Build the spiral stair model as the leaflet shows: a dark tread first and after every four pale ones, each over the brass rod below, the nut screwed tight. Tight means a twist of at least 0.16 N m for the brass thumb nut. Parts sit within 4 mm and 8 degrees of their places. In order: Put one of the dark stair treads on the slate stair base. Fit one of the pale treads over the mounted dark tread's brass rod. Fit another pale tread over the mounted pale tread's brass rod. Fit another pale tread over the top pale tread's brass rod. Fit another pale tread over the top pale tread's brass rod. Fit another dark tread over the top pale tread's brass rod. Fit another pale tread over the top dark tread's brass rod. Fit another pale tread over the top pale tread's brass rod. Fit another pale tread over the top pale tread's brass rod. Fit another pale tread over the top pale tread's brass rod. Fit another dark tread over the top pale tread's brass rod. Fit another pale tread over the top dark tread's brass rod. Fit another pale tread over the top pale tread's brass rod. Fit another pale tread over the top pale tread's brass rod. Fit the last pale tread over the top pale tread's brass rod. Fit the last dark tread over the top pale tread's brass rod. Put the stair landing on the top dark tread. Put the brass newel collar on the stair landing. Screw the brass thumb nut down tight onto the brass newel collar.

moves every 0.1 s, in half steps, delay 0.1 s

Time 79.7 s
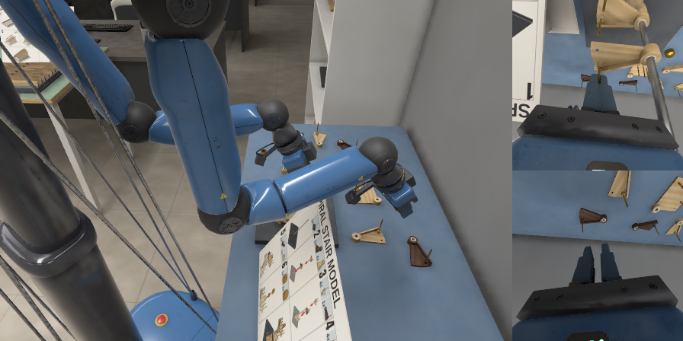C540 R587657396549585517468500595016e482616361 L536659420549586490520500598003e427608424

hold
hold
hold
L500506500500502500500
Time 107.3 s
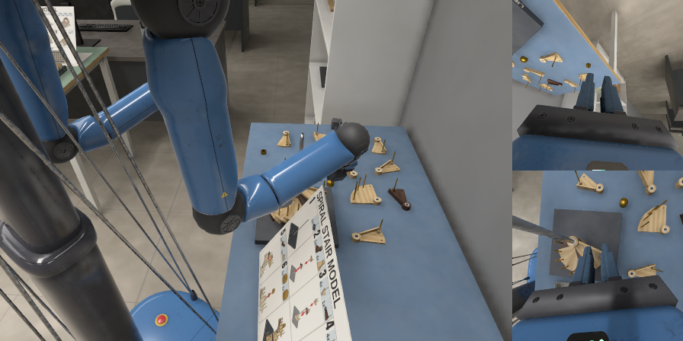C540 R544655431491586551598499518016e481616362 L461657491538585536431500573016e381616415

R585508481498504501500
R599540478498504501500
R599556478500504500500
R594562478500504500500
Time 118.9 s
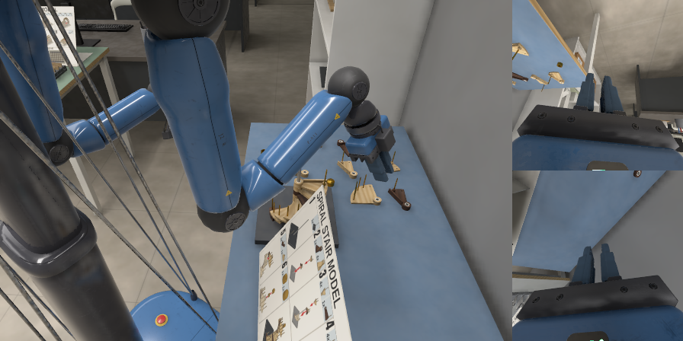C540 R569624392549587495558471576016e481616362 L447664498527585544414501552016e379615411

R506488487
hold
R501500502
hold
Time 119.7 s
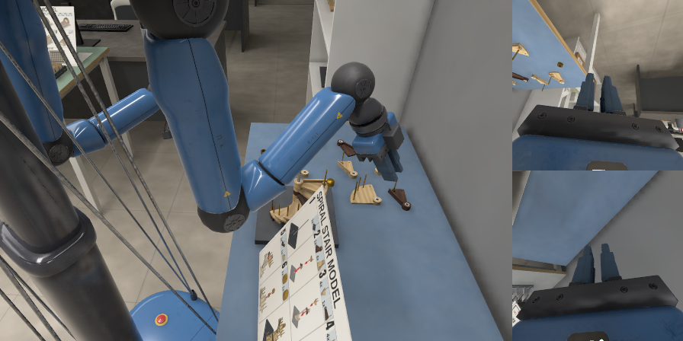C540 R570622388550587494559471576016e481616362 L448664498528585544415500553016e379615413

B503514475
B504517469
B505520463
B506523457
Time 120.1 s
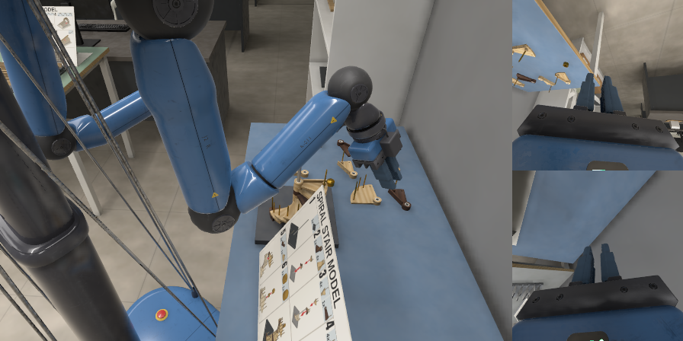C540 R566622381549587490565471571016e475616362 L454664501531585542420500560016e378615422

B506525452
B507528447
B508531442
B509533438
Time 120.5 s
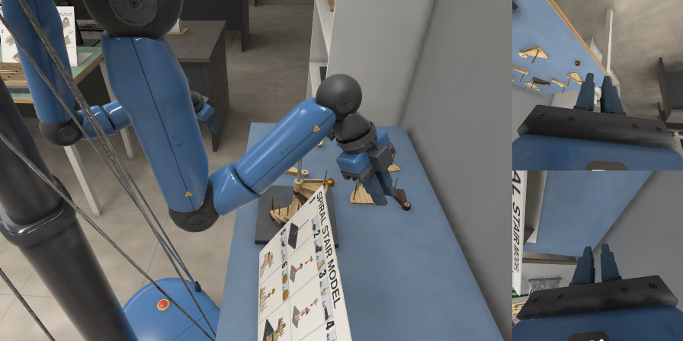C540 R558622367547587483575471560016e464616364 L465664504537585536430500571016e379615439

B509535434
B510537430
B511539426
B511541424
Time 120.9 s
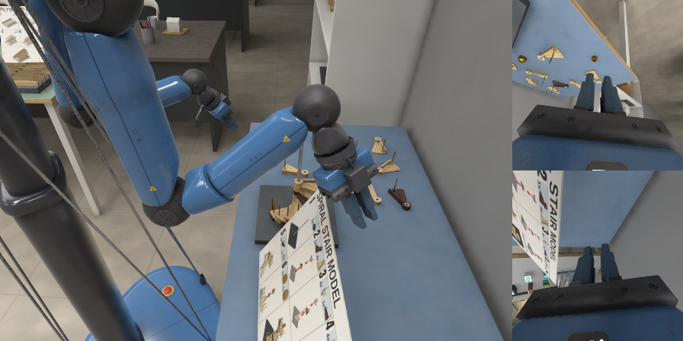C540 R543622353542587473586471543016e451616368 L481664505544585528446500584016e383615460

B511542422
B512542420
B512543418
B512544417
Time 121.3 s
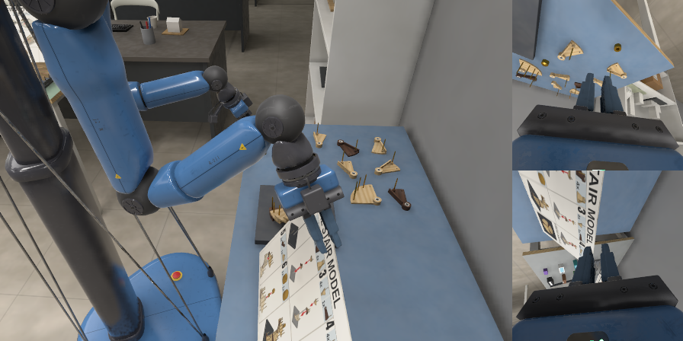C540 R523622340535587464594471521016e437616377 L500664502549585516468501595016e394615483

B512544417
B513544417
B513543418
B512543419
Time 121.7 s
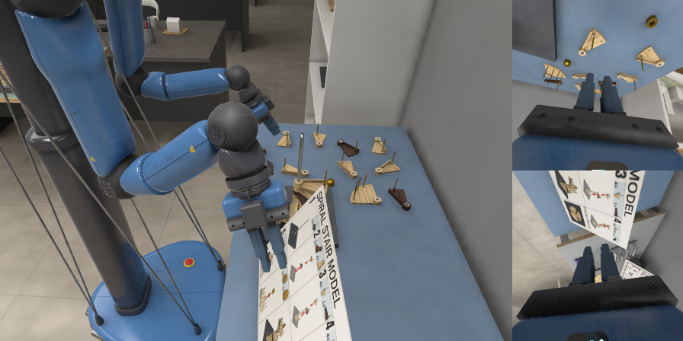C540 R499622331524587456596471496016e426616390 L518664495552585503494500600016e411615503

B511542421
B511541422
B511539426
B510538429
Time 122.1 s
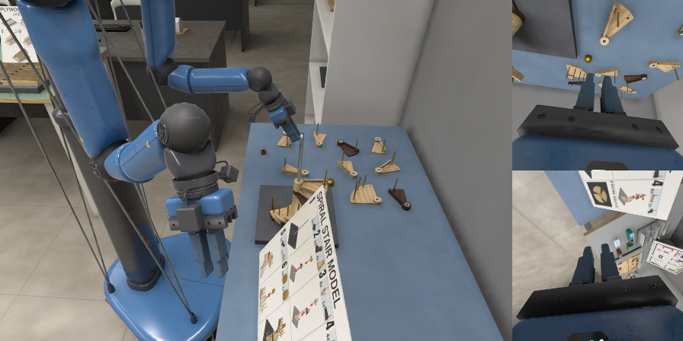C540 R475622330513587451592471473016e418616404 L533664483551585490518501598016e431615517

B510536432
B509534435
B508532440
B507529445
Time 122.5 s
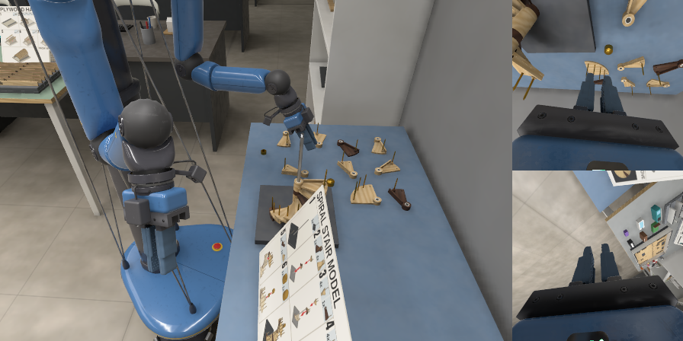C540 R454622333502587450584471454016e414616417 L544664471548586480538501592016e450615525

B507526450
B506524455
B505522460
B504518466
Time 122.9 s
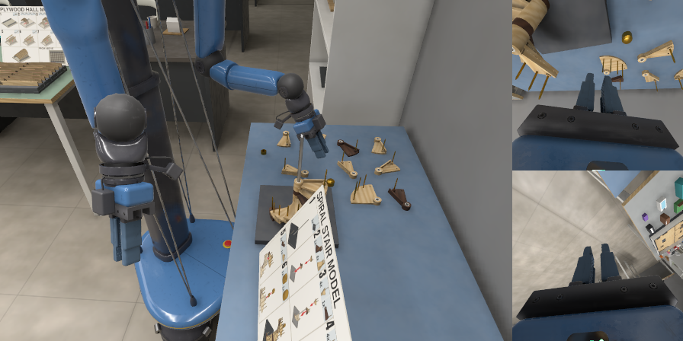C540 R440622337495587450576471442016e413616426 L549664460544585473552501586016e464615528

B503515473
B503512479
B502508484
B501504491
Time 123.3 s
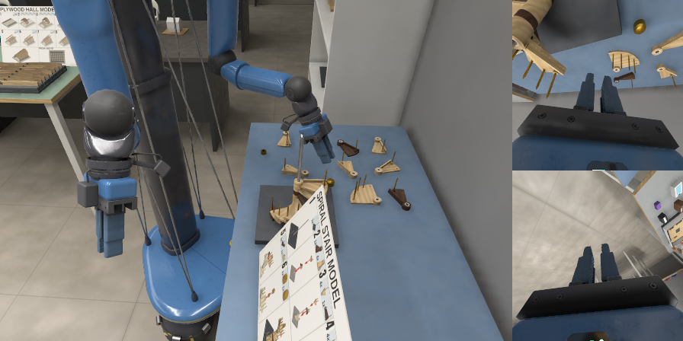C540 R433622341490587451571471436016e413616431 L552664454542585469559501581016e471615529

hold
hold
hold
hold
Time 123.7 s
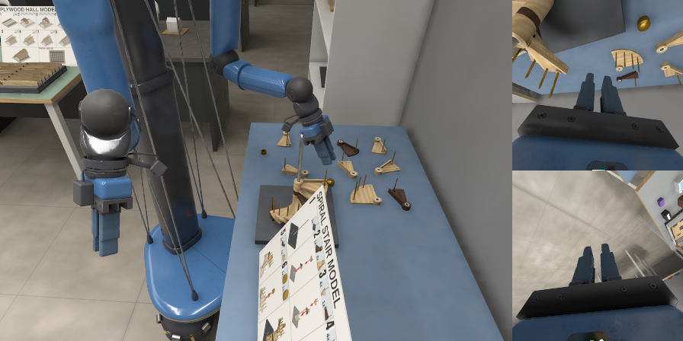C540 R432622341490587451571471435016e413616431 L552664454542585469559500581016e471615529

hold
L506504517500490500500
L512508539500478500500
L522514565501470502500
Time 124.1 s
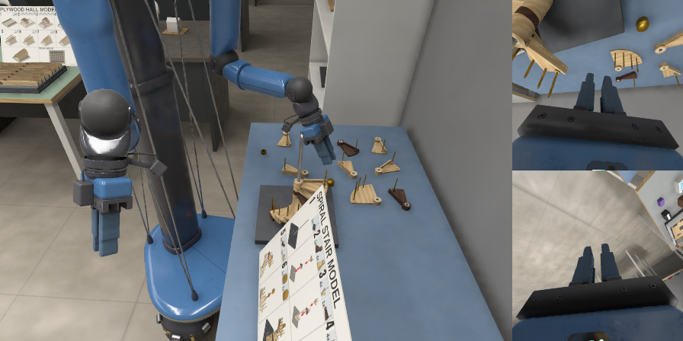C540 R433622341490587451571471436016e413616431 L553664457543586471555501584016e470615530

L533522586501462502500
L537528595500458500500
L540532596502458499500
L543536593503458501500
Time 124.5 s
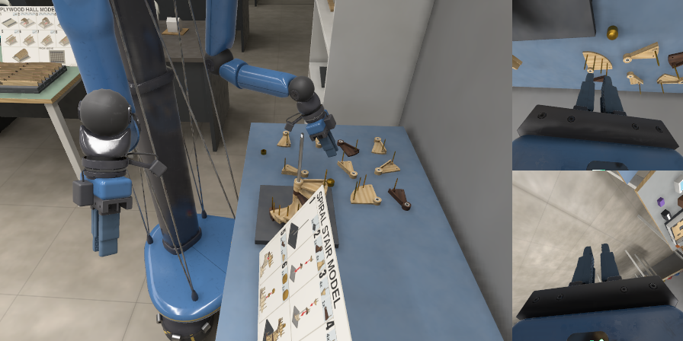C540 R432622341490587451571471436016e413616431 L560670475549586485529501596016e465614529

L544538590501458502500
L541542585500456500500
L539546577503454501500
L532538558503464501500
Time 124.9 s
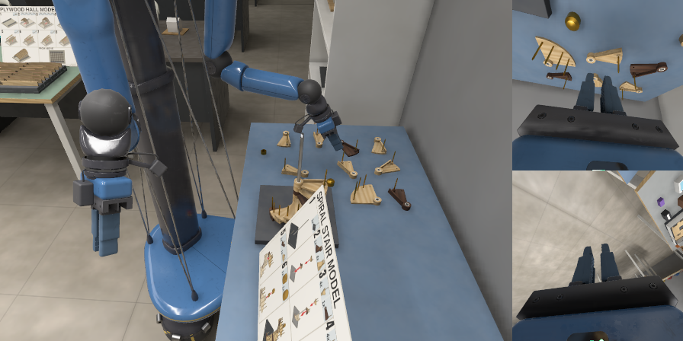C540 R432622341490587451571471436016e413616431 L569679495550587501496501600016e468615524

L521528539502476499500
L510516520502488499500
L503504505
hold
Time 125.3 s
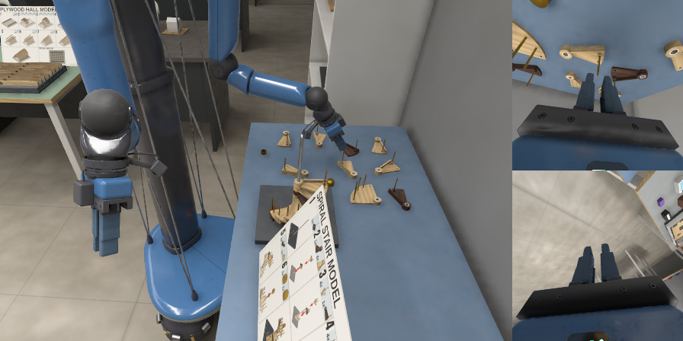C540 R433622341490587451571471436016e413616431 L573684502549587510481500598016e471616522

hold
hold
hold
L507514501
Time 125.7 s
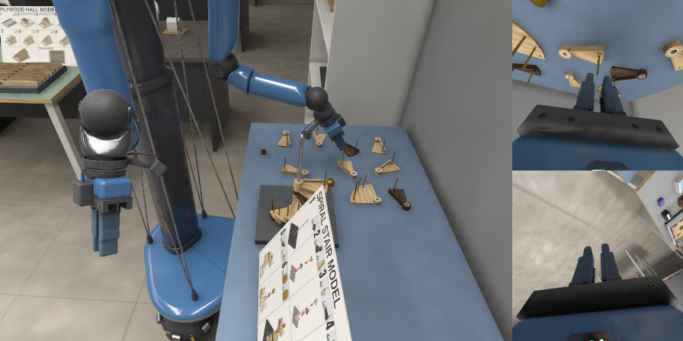C540 R432622341490587451571471436016e413616431 L573684502549587510481500598016e471616522

L512530501498498501500
L517544503
L520550504
L518538505
